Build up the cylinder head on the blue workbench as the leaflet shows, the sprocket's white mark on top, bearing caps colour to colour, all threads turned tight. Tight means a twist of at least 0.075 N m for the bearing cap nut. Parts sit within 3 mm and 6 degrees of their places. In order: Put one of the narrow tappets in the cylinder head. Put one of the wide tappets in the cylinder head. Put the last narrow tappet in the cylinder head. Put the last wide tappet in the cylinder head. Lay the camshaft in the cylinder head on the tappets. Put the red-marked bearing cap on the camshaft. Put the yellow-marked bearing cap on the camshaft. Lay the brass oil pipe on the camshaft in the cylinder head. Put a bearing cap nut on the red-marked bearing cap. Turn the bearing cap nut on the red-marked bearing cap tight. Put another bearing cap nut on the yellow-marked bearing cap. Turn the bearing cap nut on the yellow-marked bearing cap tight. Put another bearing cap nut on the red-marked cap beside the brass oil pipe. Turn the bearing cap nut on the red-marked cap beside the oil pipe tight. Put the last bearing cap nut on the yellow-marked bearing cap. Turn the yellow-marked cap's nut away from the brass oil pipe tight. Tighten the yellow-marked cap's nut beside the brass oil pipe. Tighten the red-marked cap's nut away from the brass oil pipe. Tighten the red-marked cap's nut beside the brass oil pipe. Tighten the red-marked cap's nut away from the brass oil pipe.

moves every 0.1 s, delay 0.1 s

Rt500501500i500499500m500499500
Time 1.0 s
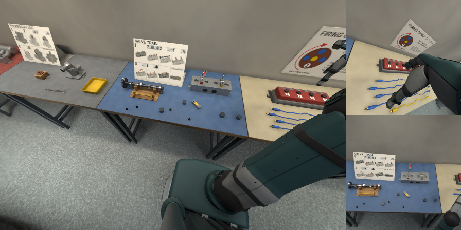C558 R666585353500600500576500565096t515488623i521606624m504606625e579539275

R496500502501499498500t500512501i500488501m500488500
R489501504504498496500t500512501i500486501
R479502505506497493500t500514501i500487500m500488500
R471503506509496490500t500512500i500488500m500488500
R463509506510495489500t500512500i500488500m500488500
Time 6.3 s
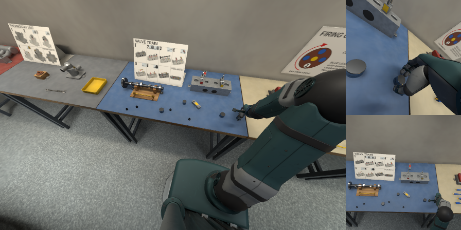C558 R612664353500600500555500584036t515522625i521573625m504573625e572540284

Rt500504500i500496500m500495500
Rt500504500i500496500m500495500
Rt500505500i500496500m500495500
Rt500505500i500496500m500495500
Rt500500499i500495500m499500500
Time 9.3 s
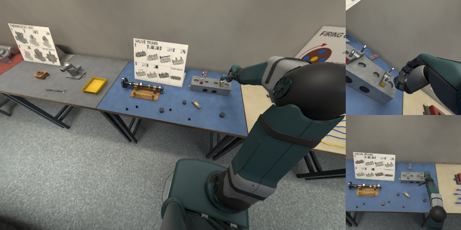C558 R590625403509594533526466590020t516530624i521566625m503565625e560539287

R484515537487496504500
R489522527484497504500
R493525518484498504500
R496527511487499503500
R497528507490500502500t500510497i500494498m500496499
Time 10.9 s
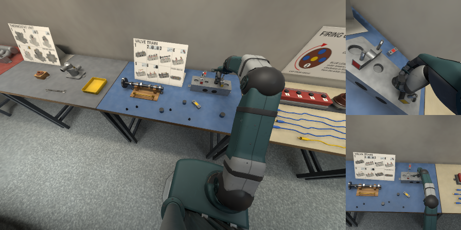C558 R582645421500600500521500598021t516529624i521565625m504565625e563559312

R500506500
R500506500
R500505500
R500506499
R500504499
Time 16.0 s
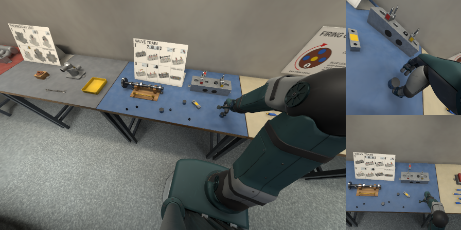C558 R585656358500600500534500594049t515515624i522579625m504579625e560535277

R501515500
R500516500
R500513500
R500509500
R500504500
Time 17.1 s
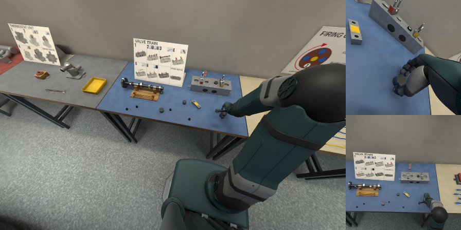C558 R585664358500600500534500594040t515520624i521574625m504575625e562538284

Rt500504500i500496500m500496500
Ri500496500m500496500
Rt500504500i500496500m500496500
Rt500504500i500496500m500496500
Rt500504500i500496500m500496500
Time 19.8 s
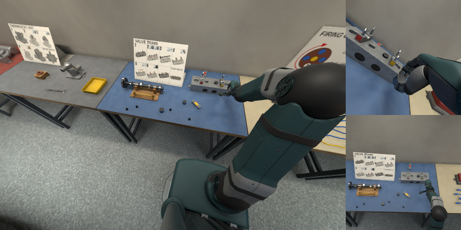C558 R594641390510595531531467589025t515526624i521567625m504567625e562539286

R512488544492499503500
R511492540487500504500
R510496535485500505500
R509500531486500505500
R508506527489500504500
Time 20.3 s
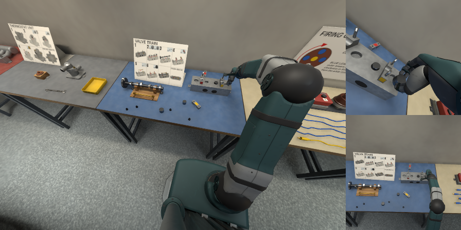C558 R600637410503599511532488594025t515526624i521567625m504567625e567548299

R506513522491500503500
R504516513495500502500
R502516505
R500509500
hold
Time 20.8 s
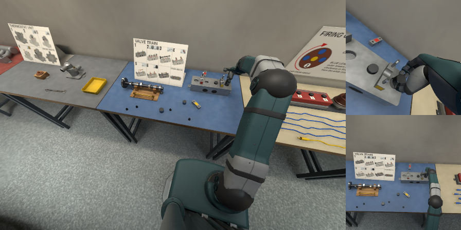C558 R602644417499600500532500595025t515526624i521567625m504567625e570559311

hold
hold
R500501500500499500500
R500503500t502515496
R499504500499499500500
R500504500
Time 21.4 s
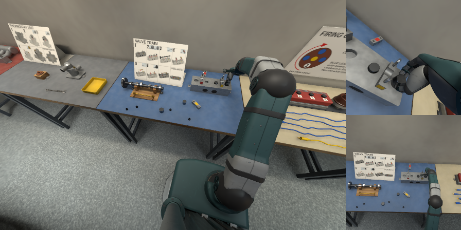C558 R602645417500600500532500595025t515526624i521567625m504567625e570559311

R500505500
R500506500
R500506500
R500505500
R500506500
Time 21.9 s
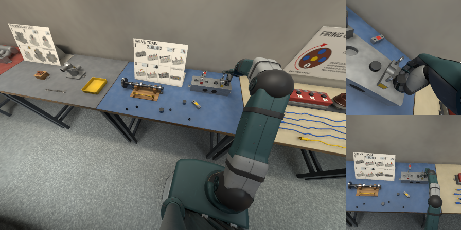C558 R601648418500600499531501595025t515526624i521567625m504567625e570561312

R500504499
R500502499
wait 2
R500500500t501508498i500495499m500498499
Rt500499500i500499500m500499500
Rt500498500i500502500m500502500
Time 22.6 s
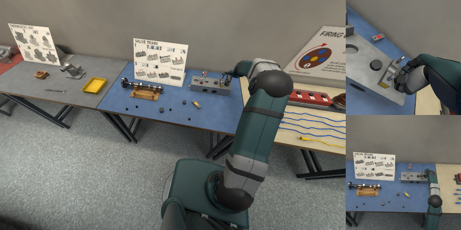C558 R601650417500600499531501595026t515526624i521567625m504567625e571561312

Rt500496500i500504500m500504500
Rt500493500i500508500m500509500
Rt500493500i500508500
Ri500505500
Rt500498500m500501500
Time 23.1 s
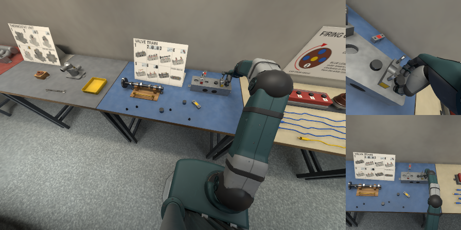C558 R601650417500600499531501595041t515519624i521575625m504575625e571561312

hold
hold
R500494500
R500483500
R499471499503500499500
R496462497508499497500
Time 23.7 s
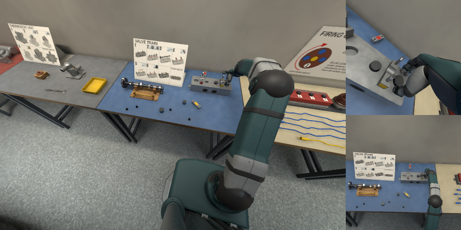C558 R601647417500600499531501595044t515517624i522577625m504576625e570560312

R492461495512499496500
R488466492515499495500
R481472490517498495500
R473476487517496495500
R464482484514495496500
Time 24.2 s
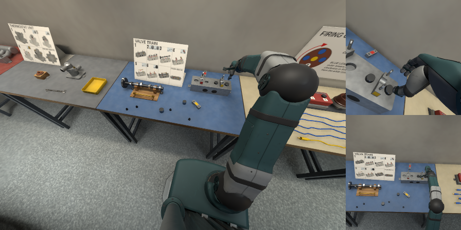C558 R596628415507597522529477593044t515517624i522577625m504576625e565547299

R456490481507493498500
R450498481502492500500
R448505480499492500500
R448510480498491501500
R449514481498491501500
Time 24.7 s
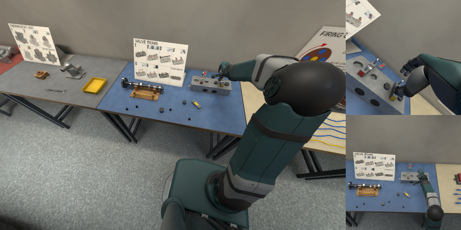C558 R574624406507593536516464592044t515517624i522577625m504576625e557538287

R450518481499491501500
R451521482499491500500
R451523482498491500500
R452525482498491501500
R455526483495491501500
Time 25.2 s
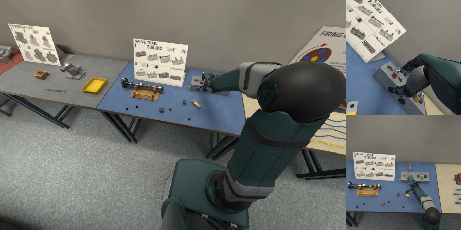C558 R549633396501594534501466594044t515517624i522577625m504576625e550537283

R459525486489492500500
R464522490484493499500
R470519492483494499500
R474519492485495498500
R476520493487495498500
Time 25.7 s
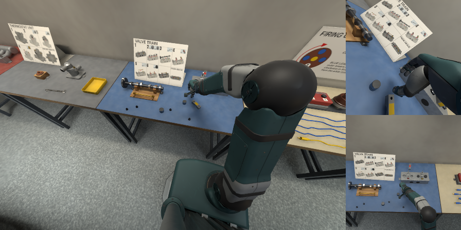C558 R529646388499599515488485598044t515517624i522577625m504576625e545539288

R481520495491496499500
R488519496495498500500
R494514498498499500500
R497507499
hold
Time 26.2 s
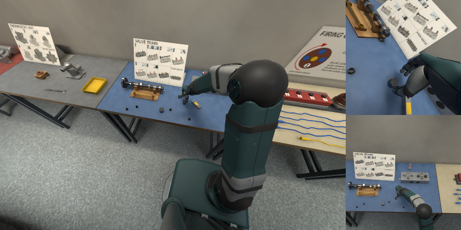C558 R522656385500600500482500598044t515517624i522577625m504576625e542543294

hold
hold
R500506500
R499511500
R499515500
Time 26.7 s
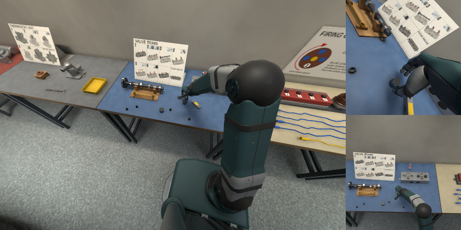C558 R521658385500600500482500598044t515517624i522577625m504576625e542543295

R500514500
R500512500
R500508500
R500504500
hold
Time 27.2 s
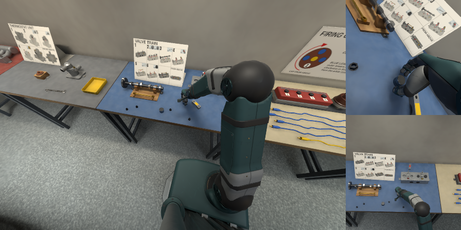C558 R521664385500600500482500598044t515517624i522577625m504576625e541546299

hold
R500500500t500506500i500495500m500495500
hold
Ri500495500m500495500
Rt500504500i500495500m500495500
Rt500504500i500495500m500495500
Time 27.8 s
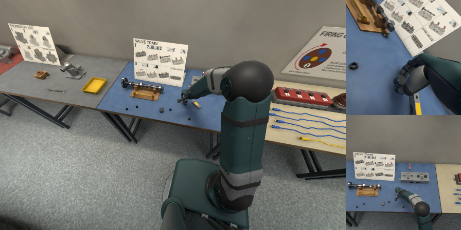C558 R521664385500600500482500598034t515522624i521571625m504571625e541546299

Rt500504500i500495500m500495500
Rt500504500i500495500m500495500
Rt500504500i500495500m500495500
Rt500502500i500495500m500495500
Rt500504499i499498499m500499499
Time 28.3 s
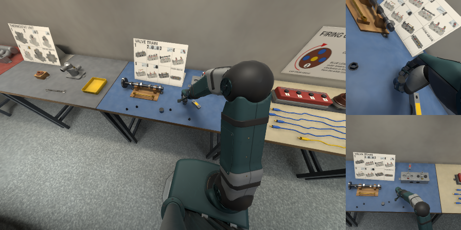C558 R521664385500600500482500598023t515526625i522564626m504564626e541546299

Rt501510497i499495498m500499498
Rt501516495i499492497m500497498
Rt501516495i500491497m500495498
Rt500510498i500493498m500496499
hold
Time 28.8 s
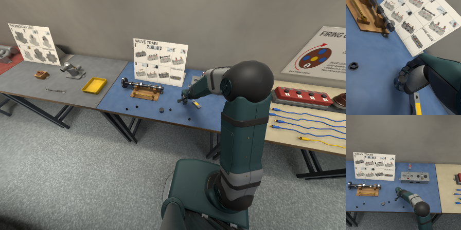C558 R521664385500600500482500598020t516529624i521564625m504565625e541546299

hold
R502489501500501500500
R504478503502501501500
R509470506508502502500
R514469510513503502500
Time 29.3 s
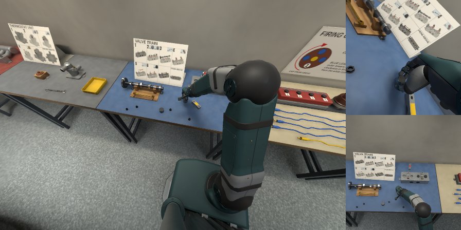C558 R522658386499600503483497598021t515528624i521564625m504564625e541544297

R517470513516504502500
R519472514517504502500
R523471517515505502500t501511497
R527468521512506501500t501510497
R530467525507506500500
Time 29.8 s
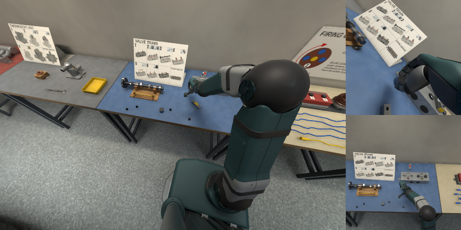C558 R532642395497595530491470595021t515528624i521564625m504564625e546540289

R532467528503506500500
R534469530501507500500
R537473532501507500500
R539480533500507500500
R539488534498506500500t500511498i499492498m501495499
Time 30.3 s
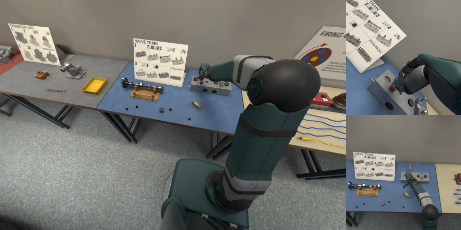C558 R549626411500594534502466594021t515528624i521564625m504564625e550540290

R535501531492505500500t500513497
R528513526486504501500t501515496i499491497m501494498
R520522519484503501500
R513526513484502501500
R508527507486501501500t501512497i500493498m500495498
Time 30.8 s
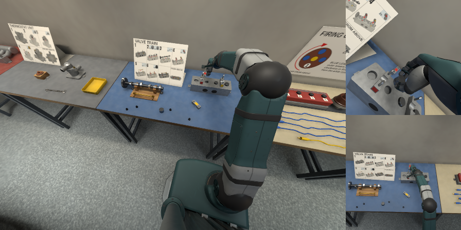C558 R563631423501599514510486598020t515528624i521563625m504564625e555550304

R505528504489501501500t501510497i500494498m500496498
R502525502494501501500
R501520501498500500500
R500510500
R500504500500500500500
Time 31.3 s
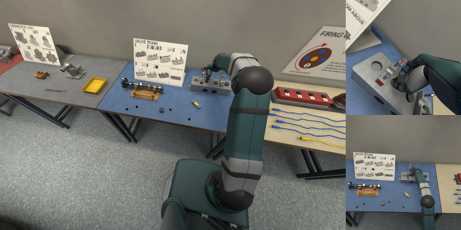C558 R565644425500600500511500599021t515528624i522563625m504564625e557559314

R500500500
hold
hold
R500501500
R499504500500499500500
R499505500
